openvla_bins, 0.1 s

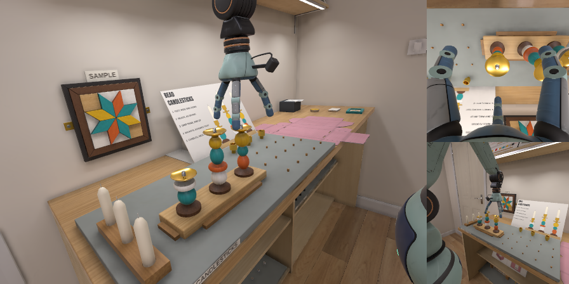R 69 -65 531, 9 95 30, -96 17 -24, 142, tips 0 -83 147, 71 41 147, -70 41 147. Base. Camera 1109, -9 -95 -31

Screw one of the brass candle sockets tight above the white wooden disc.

128 121 127 128 128 128 225 128 131 128 126 127 128 130 127 128 128 128 128
